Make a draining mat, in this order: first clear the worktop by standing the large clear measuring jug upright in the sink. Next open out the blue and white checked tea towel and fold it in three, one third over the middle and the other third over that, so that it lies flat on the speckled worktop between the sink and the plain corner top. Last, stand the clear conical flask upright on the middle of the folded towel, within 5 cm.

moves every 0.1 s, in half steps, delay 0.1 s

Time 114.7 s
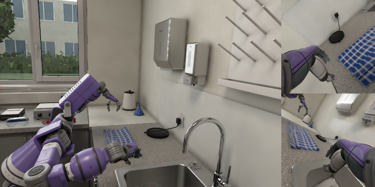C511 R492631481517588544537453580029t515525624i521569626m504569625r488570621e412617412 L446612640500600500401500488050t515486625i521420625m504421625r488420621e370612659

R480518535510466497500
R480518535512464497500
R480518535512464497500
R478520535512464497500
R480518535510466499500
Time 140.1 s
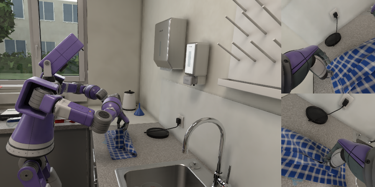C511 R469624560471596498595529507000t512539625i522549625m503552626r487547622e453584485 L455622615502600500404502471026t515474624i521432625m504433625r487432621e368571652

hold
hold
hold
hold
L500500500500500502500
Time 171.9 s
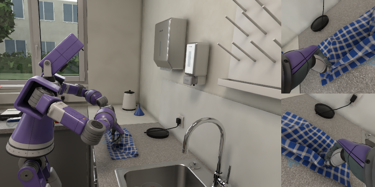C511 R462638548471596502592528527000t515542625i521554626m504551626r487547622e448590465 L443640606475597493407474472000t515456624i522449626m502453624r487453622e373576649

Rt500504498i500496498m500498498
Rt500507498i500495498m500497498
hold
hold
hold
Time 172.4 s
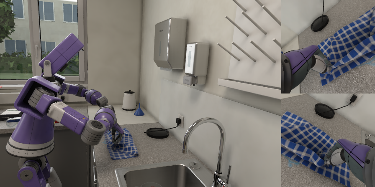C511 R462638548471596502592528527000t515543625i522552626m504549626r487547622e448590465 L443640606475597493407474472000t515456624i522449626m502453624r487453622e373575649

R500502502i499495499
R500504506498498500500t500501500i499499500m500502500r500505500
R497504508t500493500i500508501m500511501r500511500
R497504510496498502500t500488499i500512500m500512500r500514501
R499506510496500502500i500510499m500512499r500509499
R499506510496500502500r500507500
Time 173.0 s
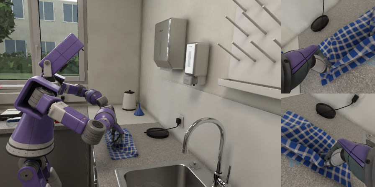C511 R461639550470595500592529528006t515537625i522558627m504558626r487557622e448590467 L443640606475597493407474472000t515456624i522449626m502453624r487453622e373575649

R497506512496500500500
R495508512494498500500m500501500
R493512514492498499500
R495512516492498499500
R495512514494498500500
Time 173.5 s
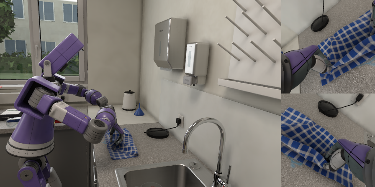C511 R460641553470595495591530527018t515530625i521564625m504564625r487564622e449591472 L443640606475597493407474472000t515456624i522449626m502453624r487453622e373575649

R495510510494498500500
hold
hold
hold
R502504500497496508500
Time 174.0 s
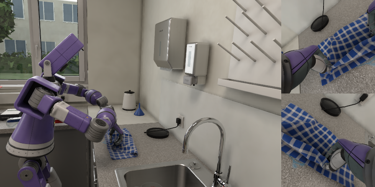C511 R459643555470595491591531527019t515530625i521564626m504564625r487564622e449592476 L443640606475597493407474472000t515456624i522449626m502453624r487453622e373575649

R506508502495492518500
R506510504492490524500
R504510502490488527500
R496508500490486527500
R490502497492484524500
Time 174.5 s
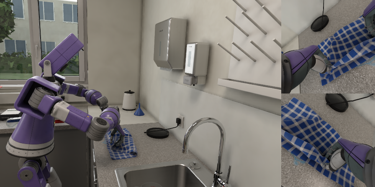C511 R460645555457589483583546530018t515530625i521564625m504564625r487564622e450591480 L443640606475597493407474472000t515456624i522449626m502453624r487453622e373575649

R488500497493486518500
R490500497493490514500
R494500500495494508500
hold
hold
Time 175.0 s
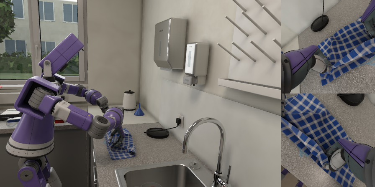C511 R457645554446580473572560535019t515530625i521564625m504564625r487564622e450590484 L443640606475597493407474472000t515456624i522449626m502453624r487453622e373576649

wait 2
Rt500506500i500495500m500495500r500494500
hold
Rt500506500i500494500m500495500r500494500
Rt500506500i500494500m500495500r500494500
Rt500505500i500494500m500495500r500494500
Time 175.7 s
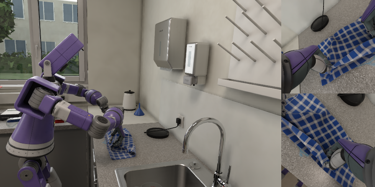C511 R457645554446580473572560535008t515536625i521559626m504559625r487558622e450590484 L443640606475597493407474472000t515456624i522449626m502453624r487453622e373575649

Rt500506500i500493500m500495500r500494500
Rt500506500i500493499m500495500r500494500
Rt500506499i499493498m500495500r500495499
Rt500507499m500494500
Rt500505498i499495498m500499499
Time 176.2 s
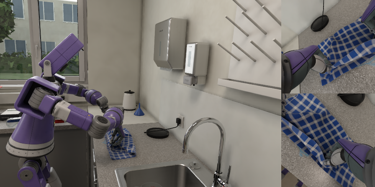C511 R457645554446580473572560535000t515540626i522553626m504552626r487549622e450590484 L443640606475597493407474472000t515456624i522449626m502453624r487453622e373575649

Rt501507497i500495498m500499498r500499500
Rt501510498i500493498m500497499
hold
hold
R498500500
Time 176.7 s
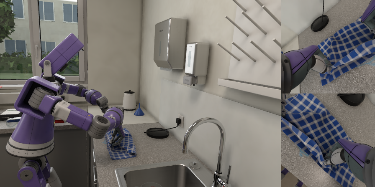C511 R457645554446580473572560535000t515540626i522552626m503551626r487547621e450590484 L443640606475597493407474472000t515456624i522449626m502453624r487453622e373575649

Rm501497498
hold
hold
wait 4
R502490500502502498500 L502496502
R506480500506506494500 L506490502
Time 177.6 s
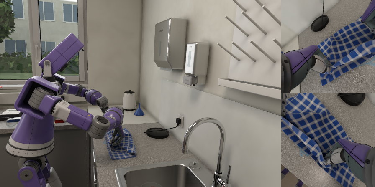C511 R457645554446580473572560535000t515540626i522551626m504551626r487547621e450590484 L443640606475597493407474472000t515456624i522449626m502453624r487453622e373575649

R510472499509508489500 L508486505
R510470499511510487500 L508486503
R510470499511510489500 L508486505
R510472497511510489500 L508486505
R511482489509508493500e504490474 L506490502
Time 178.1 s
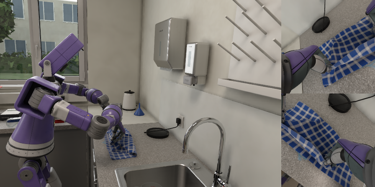C511 R459638554453587484580550534000t515540626i522551626m504551626r487547621e451589479 L445637607475597493407474472000t515456624i522449626m502453624r487453622e373574650

R511490481504506494500 L502494502
R510496477502504498500
R510496477504504498500 L500498502
R510498473502504498500 L500498504
R512498471502504498500
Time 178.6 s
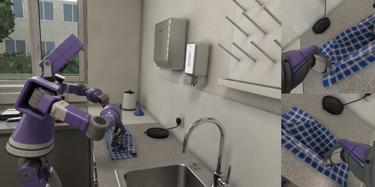C511 R462635550456589491583545533000t516540626i523552626m504551626r487547621e451587472 L445636607476597492407474472000t515456624i522449626m502453624r487453622e374574650

R514498469502506498500 L499498508
R512500469502506498500 L499500510
R514500465500506498500 L499500512
R515500463500504498500 L499500516
R515500463498504498500t497509497
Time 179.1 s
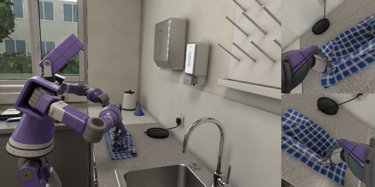C511 R464634545457590496585542531000t519541626i524554627m504549625r487547621e450587465 L446635606476597491407474473000t516456624i522448626m502453624r487453622e375574649

R514502465498504498500
R514504469496504498500
hold
hold
hold
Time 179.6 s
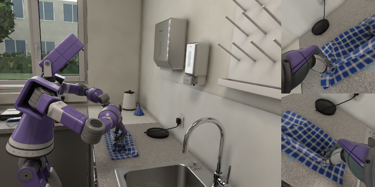C511 R465634543458591499586541531000t520542626i525557627m504550626r487547621e449587462 L446635605476597491407475474000t517455624i523448626m502453624r487453622e375574649

R507504486495502492500
R502502496495502486500
R498502506495500480500 L494502526
R495500514496500476500
R493500516498500476500
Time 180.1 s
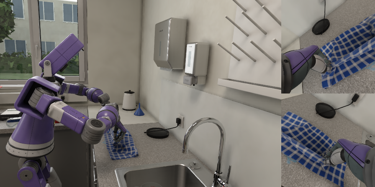C511 R464634546467594499590531531000t519542626i524556627m504550626r487547621e449588463 L446635606476597491407474473000t517455624i522448626m502453624r487453622e375574649

R495500514499500482500
R497502508499500490500
R500502502498500496500
hold
hold
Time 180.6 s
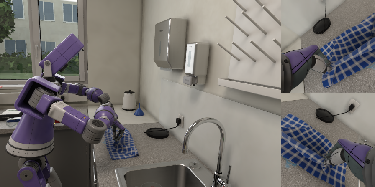C511 R463634549478598498593521531000t518541626i523554627m504550626r487547621e449589466 L446635608476597492407474472000t517455624i522448626m502453624r487453622e374574650

R508492501500500494500 L508492507502500494500e498490502
R518482505501502488500 L517480509505500486500
R529468510501502480500 L527466512508498476500
R537462513504502474500e511480509 L535460514510498471500
R541456515504502470500 L541454515510500469500
R543456515504504470500 L541452515510500469500
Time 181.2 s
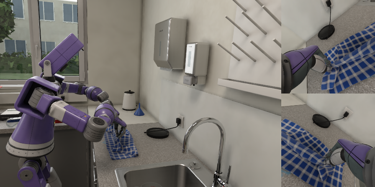C511 R469628551491600501595509531000t518541626i523554627m504550626r487547621e450586467 L451629610490599497405489471000t517456624i522448626m503454624r487453622e373572650

R543456517504504468500 L541452515510500467500
R541458515506502468500 L539456515510500467500
R539460513508502466500 L539460515510500465500
R537462511508502466500 L537462513511500463500
R535464510510500465500 L535462512511500463500
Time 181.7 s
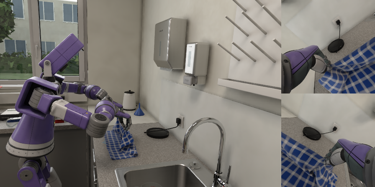C511 R481617555518598506594481528000t518540626i523554627m504550626r487547621e452583470 L463617613519598505406519472000t516456624i522448626m503454624r487453622e371571651

R535464510511500463500e502494496 L535462512511498463500
R537466509511500463500 L537466513511500463500
R537468509511500463500 L535470510511500463500e500510498
R535478508511500463500 L533478510511500463500
R534488508511500463500 L533484510513500463500
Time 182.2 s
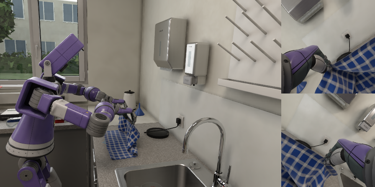C511 R491607558548586514583450525000t518540626i523553627m504550626r487547621e453582469 L474608616549586514417551475000t516456624i522448626m503454624r487453622e370574651

R534492508511500463500 L533492512513500463500
R532494508510500465500e494516504 L531494512511500463500
R526498506510500471500e496512506 L525496510508500468500
R520498505508500476500 L518498507508500476500
R512500503 L510498505
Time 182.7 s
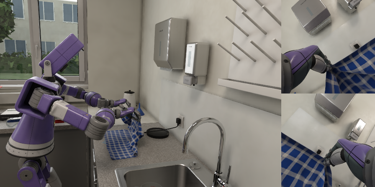C511 R500604561572566522564425519000t518540626i523553626m504550626r487547621e451586470 L482604619572566521437575481000t516456624i522448626m503454624r487453622e371581648

L504500502
L500500502500498498500
hold
hold
hold
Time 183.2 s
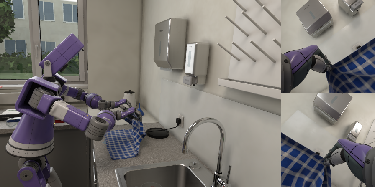C511 R501604562575562523560422518000t518540626i523553626m504550626r487547621e451587470 L484604619576561523441579482000t516456624i522448626m503454624r487453622e372583648

R500500498
hold
hold
hold
hold
